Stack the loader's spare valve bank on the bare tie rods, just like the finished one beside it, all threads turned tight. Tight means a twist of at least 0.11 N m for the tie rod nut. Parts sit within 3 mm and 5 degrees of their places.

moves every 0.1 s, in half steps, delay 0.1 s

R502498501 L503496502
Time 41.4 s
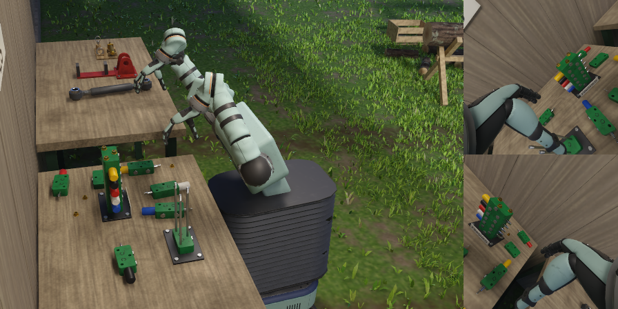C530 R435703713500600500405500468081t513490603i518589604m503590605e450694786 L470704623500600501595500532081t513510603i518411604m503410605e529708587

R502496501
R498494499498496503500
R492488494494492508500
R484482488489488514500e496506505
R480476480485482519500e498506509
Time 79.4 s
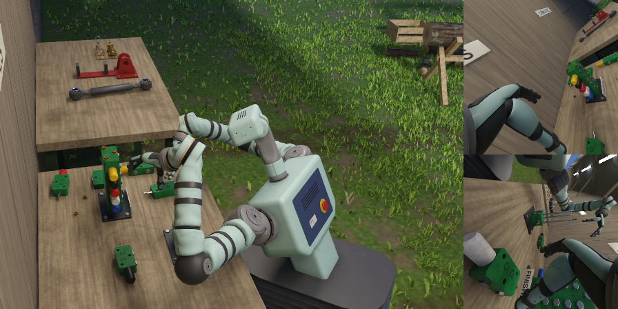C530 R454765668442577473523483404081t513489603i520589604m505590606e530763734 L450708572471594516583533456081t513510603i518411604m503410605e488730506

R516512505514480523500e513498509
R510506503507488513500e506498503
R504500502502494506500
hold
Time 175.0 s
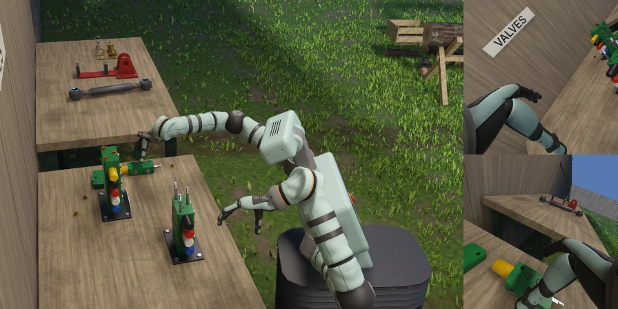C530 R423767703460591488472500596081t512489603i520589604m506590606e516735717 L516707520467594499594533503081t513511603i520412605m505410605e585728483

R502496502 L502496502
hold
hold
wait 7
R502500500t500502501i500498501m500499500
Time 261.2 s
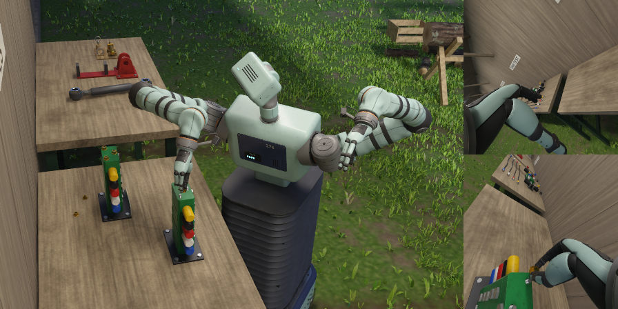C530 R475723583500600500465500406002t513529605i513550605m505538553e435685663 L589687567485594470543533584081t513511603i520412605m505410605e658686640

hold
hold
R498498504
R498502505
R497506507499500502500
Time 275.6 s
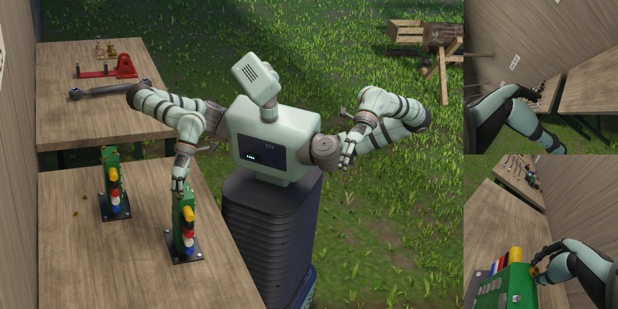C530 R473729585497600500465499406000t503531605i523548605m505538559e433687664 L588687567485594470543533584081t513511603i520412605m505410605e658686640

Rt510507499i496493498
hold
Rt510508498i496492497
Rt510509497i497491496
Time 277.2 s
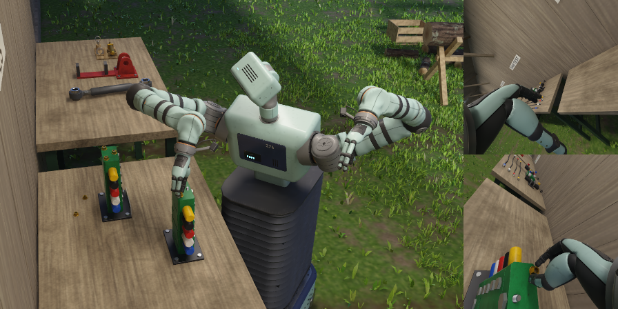C530 R473729585497600500465499406008t510525605i516554605m505538559e433687664 L588687567485594470543533584081t513511603i520412605m505410605e658686640

Rt499507500i502493500
Rt506510499i497490498
Rt509512498i494487496
Rt511508499i496492497
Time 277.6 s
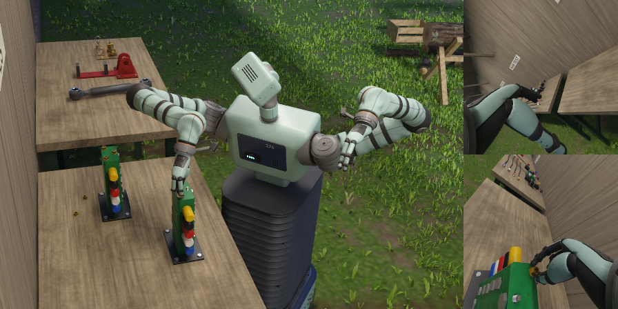C530 R473729585497600500465499406000t504532605i522546605m505538559e433687664 L588687567485594470543533584081t513511603i520412605m505410605e658686640

hold
Rt510508498i497493497
Ri496492496
Rt509510496
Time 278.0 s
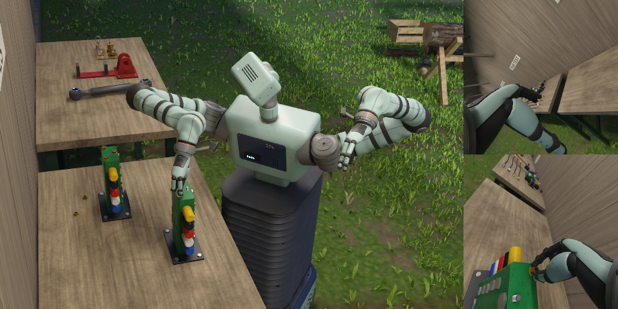C530 R472729585497600500465499406000t507532605i520547605m505538559e433687664 L588687567485594470543533584081t513511603i520412605m505410605e658686640

Ri497490496
Rt509512496i498490496
Ri498489496
hold
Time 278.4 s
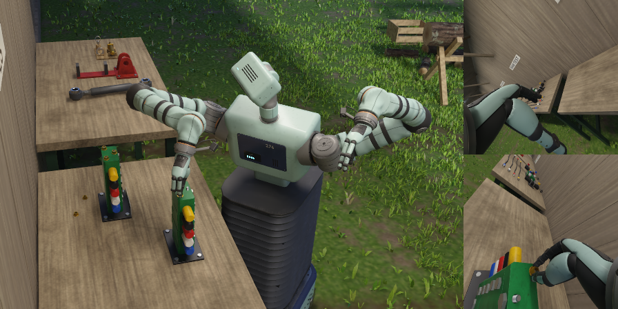C530 R473729585497600500465499406001t509530605i516549605m505538559e433687664 L588687567485594470543533584081t513511603i520412605m505410605e658686640

Rt503500500i498501500
Rt502497500i499504500
Rt501496499i499505499
Rt498497499i502503499
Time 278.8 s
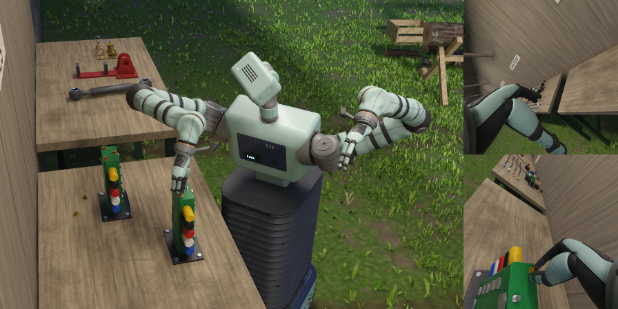C530 R473729585497600500465499406004t513528606i513551606m505538559e433687664 L588687567485594470543533584081t513511603i520412605m505410605e658686640

Rt493499500i506501500
R498498504t490503500i510497501
Rt490505500i509495500
Rt496507499i505494499
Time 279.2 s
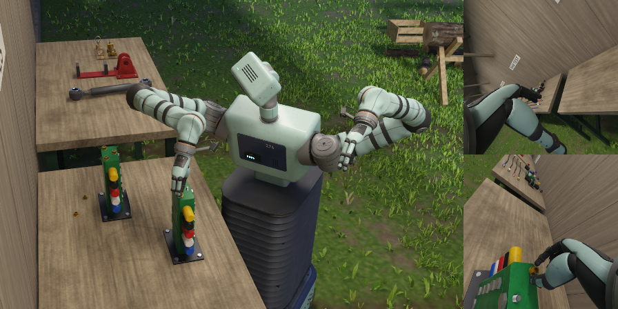C530 R473729585497600500465499406007t507526605i519553605m505538559e433687664 L588687567485594470543533584081t513511603i520412605m505410605e658686640

Rt503509499i498491498
Rt509512498i495489497
Rt511508499
Ri496492498
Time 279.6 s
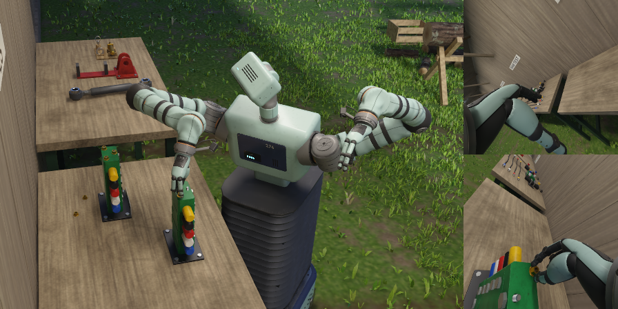C530 R472729585497600500465499406000t505533605i522546605m505538559e433688664 L588687567485594470543533584081t513511603i520412605m505410605e658686640

hold
Rt509508498i496492497
Rt509509497i497491496
Rt509511496i497490495
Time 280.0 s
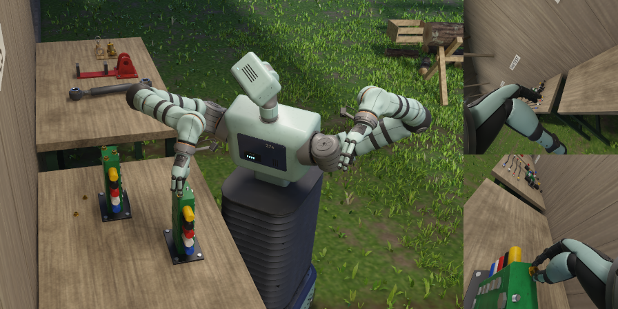C530 R472728585497600500465499406000t507531605i519548606m505538559e433687664 L588687567485594470543533584081t513511603i520412605m505410605e658686640

Ri497490495
hold
R501498503
Rt502500499i499500500
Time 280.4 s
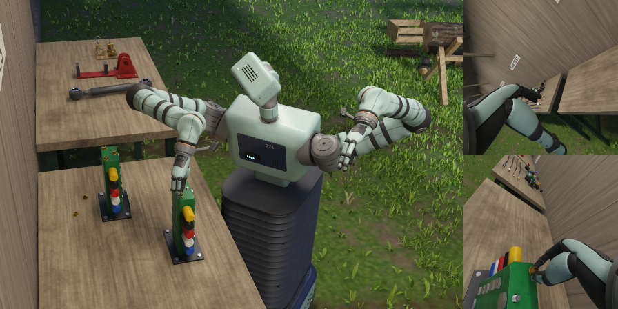C530 R472729585497600500465499406002t511529605i514550605m505538559e433688664 L588687567485594470543533584081t513511603i520412605m505410605e658686640

Rt502498499i500503500
Rt502496499i499505500
Rt500497500i500504500
Rt495498500i504502500
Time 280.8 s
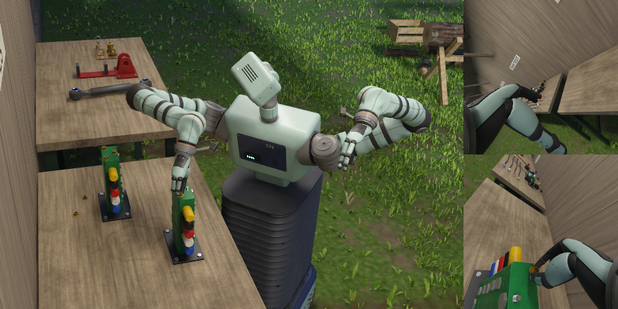C530 R473729585497600500465499406005t513527605i513552605m505538559e433688664 L588687567485594470543533584081t513511603i520412605m505410605e658686640

Rt491501500i509498500
Rt489505500i510495500
Rt493506500i507494500
Rt500508500i500492499
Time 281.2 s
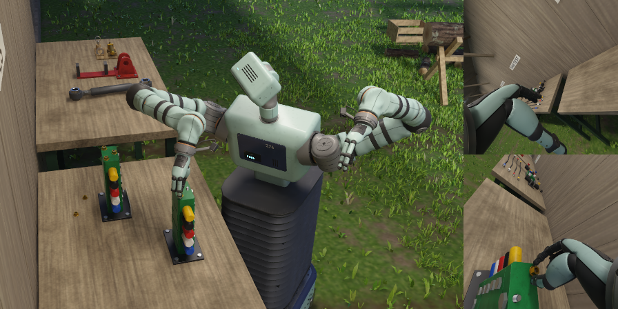C530 R473729585497600500465499406006t505526605i521552605m505538559e433687664 L588687567485594470543533584081t513511603i520412605m505410605e658686640

Rt507511499i496489497
Rt510512498i494488496
Rt511507499i496493498
Rt510507498i496493497
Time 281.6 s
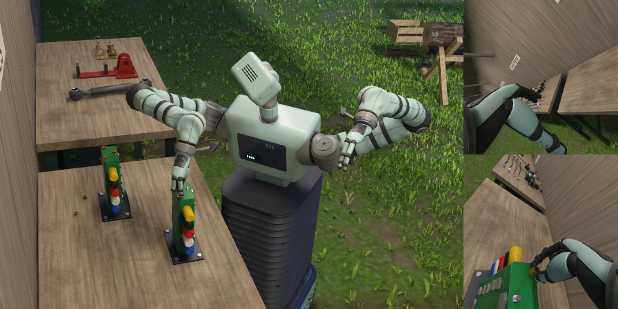C530 R473729585497600500465499406000t504533605i521546605m505538559e433687664 L588687567485594470543533584081t513511603i520412605m505410605e658686640

Rt510508498
Rt509510497i497491496
hold
Rt508512496i497490496
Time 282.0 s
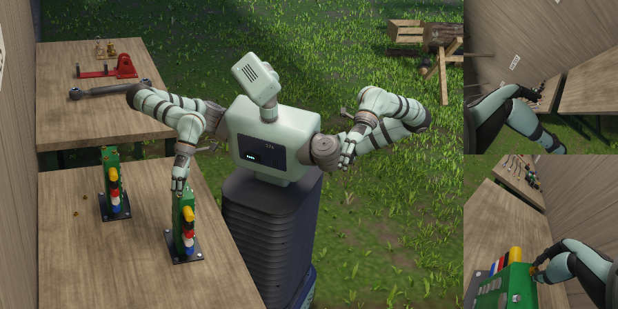C530 R473729585497600500465499406000t508530605i518548606m505538559e433687664 L588687567485594470543533584081t513511603i520412605m505410605e658686640

hold
Rt508513495
hold
Rt502499500i499502500
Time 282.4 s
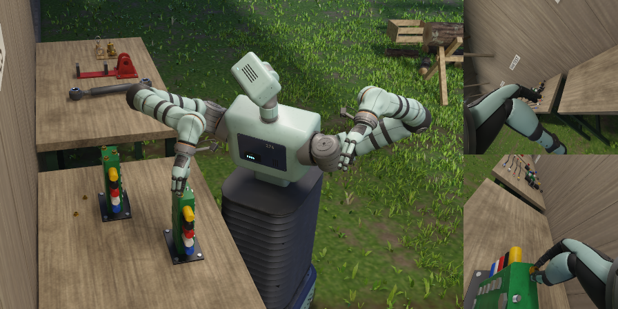C530 R473729585497600500465499406002t511529605i514549606m505538559e433687664 L588687567485594470543533584081t513511603i520412605m505410605e658686640

Rt501496500i499505500
hold
Rt497497499i502503499
Rt492500500i507500500
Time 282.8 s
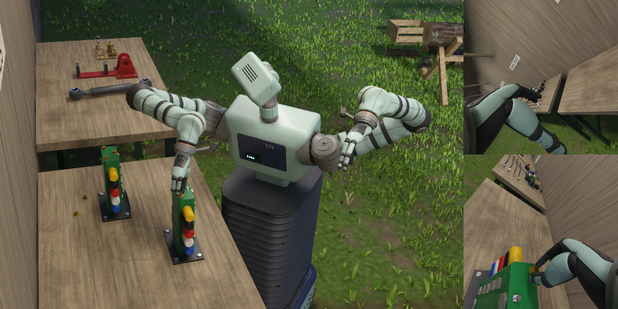C530 R473729585497600500465499406006t513526605i513553606m505538559e433687664 L588687567485594470543533584081t513511603i520412605m505410605e658686640

Rt489503500i510497500
Rt491505500i509495500
Rt497507499i503493499
Rt505510499i497490498
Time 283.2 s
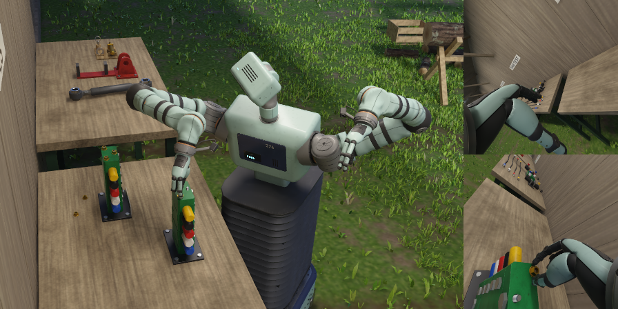C530 R473729585497600500465499406005t503527605i523552605m505538559e433687664 L588687567485594470543533584081t513511603i520412605m505410605e658686640

Rt509512498i494488496
Rt511508499i495492498
hold
hold
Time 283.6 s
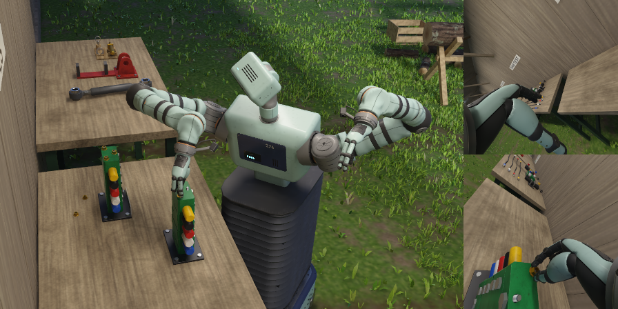C530 R473729585497600500465499406000t505533605i520546605m505538559e433687664 L588687567485594470543533584081t513511603i520412605m505410605e658686640

Rt509509497i498492496
Ri497491496
Rt509511496i497490495
hold
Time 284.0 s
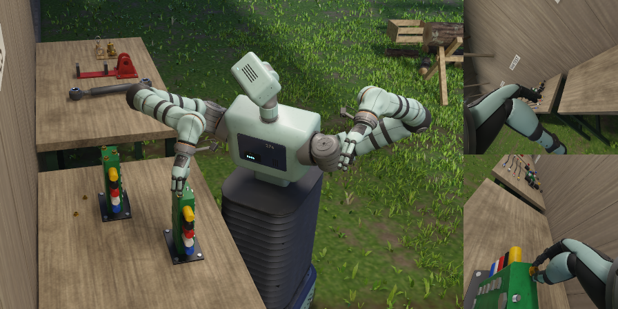C530 R473729585497600500465499406000t508530605i518548606m505538559e433687664 L588687567485594470543533584081t513511603i520412605m505410605e658686640

Rt508513496i499489496
Rt507513495
Rt503500499i498501500
Rt502497500i498503500
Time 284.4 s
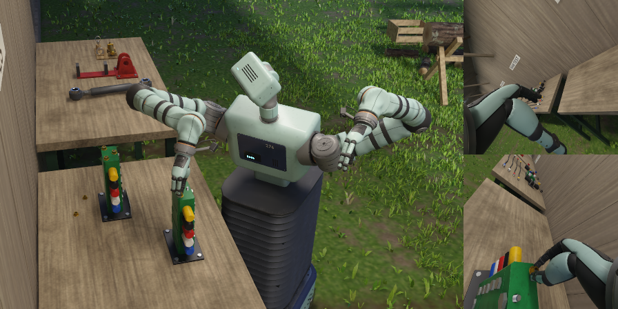C530 R473729585497600500465499406002t512529605i514550606m505538559e433687664 L588687567485594470543533584081t513511603i520412605m505410605e658686640

Rt502495500i499505500
Rt499497500i501503500
Rt494499500i505501500
R498498504t490503500i509498500
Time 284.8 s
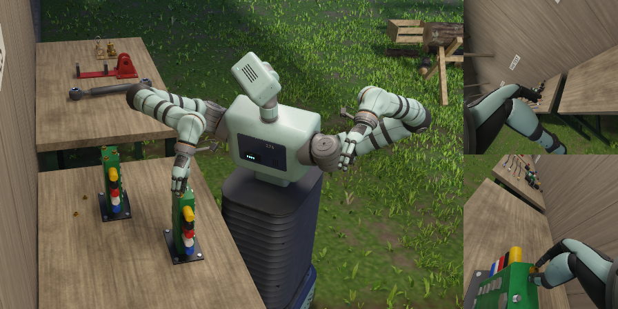C530 R473729585497600500465499406008t514525605i513554606m505538559e433687664 L588687567485594470543533584081t513511603i520412605m505410605e658686640

Rt489505500i509496500
Rt494506499i505494499
Rt502509499i500492498
Rt509512498i496489497
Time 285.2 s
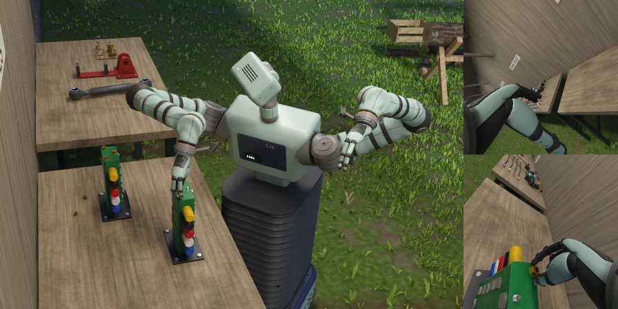C530 R473729585497600500465499406003t502529605i523550606m505538559e433688664 L588687567485594470543533584081t513511603i520412605m505410605e658686640

Rt510511498i495488496
Rt510507499i496492498
hold
Rt510508498i497492497
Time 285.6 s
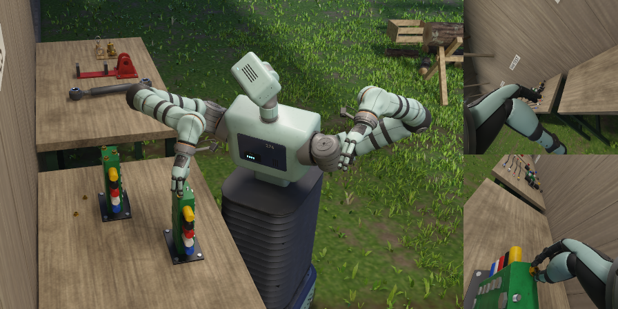C530 R473729585497600500465499406000t505533605i521547605m505538559e433688664 L588687567485594470543533584081t513511603i520412605m505410605e658686640

Ri496491496
Rt509510496
Rt509511496i497490495
Ri498489495
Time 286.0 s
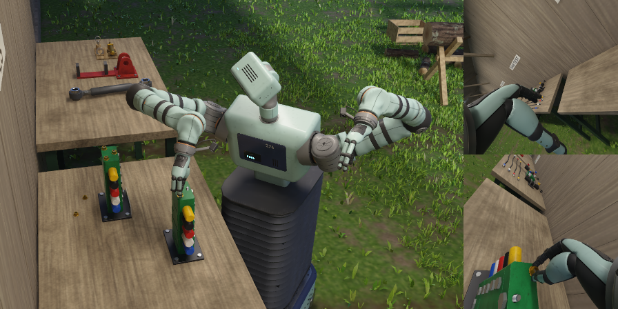C530 R473729585498600500465499406000t508530605i517549606m505538559e433688664 L588687567485594470543533584081t513511603i520412605m505410605e658686640

hold
Rt506513495i500488496
Rt502498499i500502500
Rt501495499i499505500
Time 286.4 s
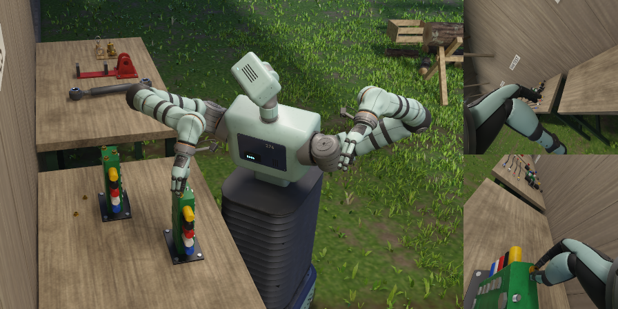C530 R472729585497600500465499406002t513529605i513550605m505538559e433688664 L588687567485594470543533584081t513511603i520412605m505410605e658686640

Rt500496500i500504500
Rt496498500i504502500
Rt491501500i508499500
Rt489504500i510496500
